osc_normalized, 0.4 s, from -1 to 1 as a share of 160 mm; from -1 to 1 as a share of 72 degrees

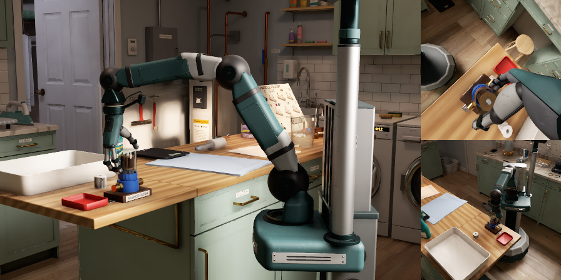R 537 -115 125, -32 -51 -80, 42 68 -60, 84, tips 15 -2 125, 21 96 125, 4 97 125. Base. Camera 188 1520 425, 6 -99 -15, -100 -6 0

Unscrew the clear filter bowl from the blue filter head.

[0.016, -0.006, 0.001, 0.001, 0.002, -0.638, -0.74, 0.000, 0.000, 0.000, 0.000, 0.000, 0.000, 0.000, 0.000, 0.000, 0.000, 0.000, 0.000]
